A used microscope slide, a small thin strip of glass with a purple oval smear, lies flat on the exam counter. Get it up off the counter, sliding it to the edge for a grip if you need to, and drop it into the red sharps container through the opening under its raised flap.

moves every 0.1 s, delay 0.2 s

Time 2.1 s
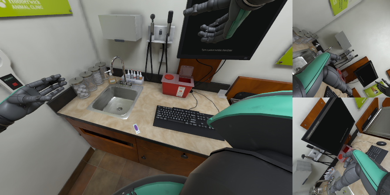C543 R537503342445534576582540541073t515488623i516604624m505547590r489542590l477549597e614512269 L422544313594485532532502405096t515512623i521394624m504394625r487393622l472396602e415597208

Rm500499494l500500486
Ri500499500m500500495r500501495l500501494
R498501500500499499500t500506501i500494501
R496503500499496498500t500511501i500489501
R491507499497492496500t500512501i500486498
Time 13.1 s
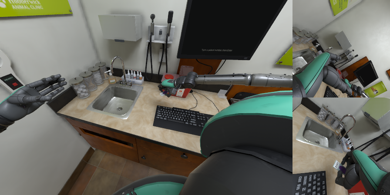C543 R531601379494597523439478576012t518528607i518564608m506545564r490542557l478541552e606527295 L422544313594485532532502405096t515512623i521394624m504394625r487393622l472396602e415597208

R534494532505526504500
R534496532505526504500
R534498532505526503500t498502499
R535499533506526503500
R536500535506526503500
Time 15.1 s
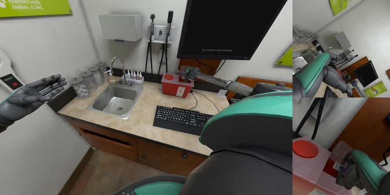C543 R580602424513591540526458587012t516528607i518564608m506545564r490542557l478541552e595550305 L422544313594485532532502405096t515512623i521394624m504394625r487393622l472396602e415597208

R497504507501499501500
R497503505t500502499i500496499
R499501503500499500500t499501500i500499500
Rt499499500i500501500
Rt499498500i500502500
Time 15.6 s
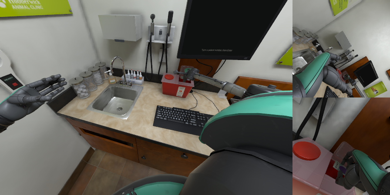C543 R578604427511591541525458587012t517528607i517564608m506545564r490542557l478541552e593553306 L422544313594485532532502405096t515512623i521394624m504394625r487393622l472396602e415597208

Rt500497500i500503500
Rt499494500i499507500m500499504r500500502l501499502
Rt500496499i499505499m500499507r501497504l500499504
Rm500499507r500499506
R500499499t501499500i500502500m500500505
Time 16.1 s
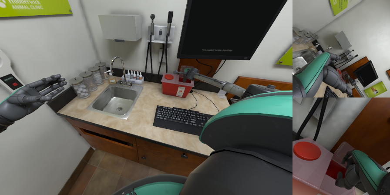C543 R578604427511591541525458587020t516522607i517571608m506543568r490541559l478540554e593553307 L422544313594485532532502405096t515512623i521394624m504394625r487393622l472396602e415597208

R500497496t499495500i499506500m500500503r500501503l500500502
R498495491t499495500r500500502
R496492481t500496500m500500501r500500502l501500502
R494489470r500500502
R492487457m500500501
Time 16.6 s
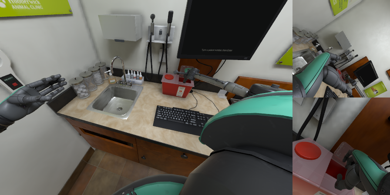C543 R577602423511591541525458587028t515517606i516577608m506543574r490541565l478540558e596550304 L422544313594485532532502405096t515512623i521394624m504394625r487393622l472396602e415597208

R489487448l500499501
R487488441499501500500
R486490439
R488492444
R490493453
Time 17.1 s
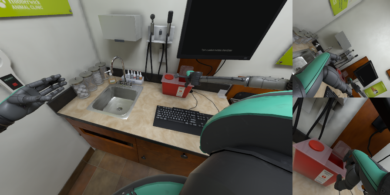C543 R571596399512590542525457587028t516517607i516577608m506543574r490541566l478539559e606527295 L422544313594485532532502405096t515512623i521394624m504394625r487393622l472396602e415597208

R493495467
R496497479
R498499490
hold
hold
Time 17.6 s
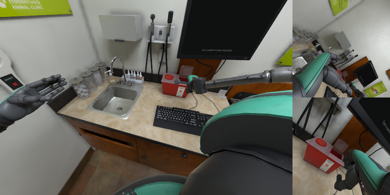C543 R568594383512590541525457587028t516517607i516577608m506543574r490541566l478539559e607515291 L422544313594485532532502405096t515512623i521394624m504394625r487393622l472396602e415597208

hold
hold
hold
hold
hold
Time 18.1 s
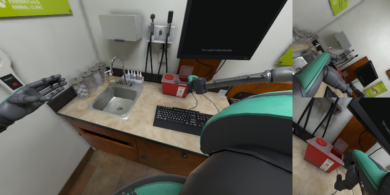C543 R568594383511591541525458587028t516517607i516577608m506543574r490541566l478539559e607515290 L422544313594485532532502405096t515512623i521394624m504394625r487393622l472396602e415597208

hold
hold
hold
hold
hold
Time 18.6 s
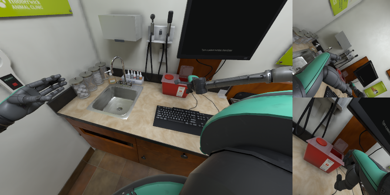C543 R568594383511591541525458587028t516517607i516577608m506543574r490541566l478539559e607515290 L422544313594485532532502405096t515512623i521394624m504394625r487393622l472396602e415597208

done
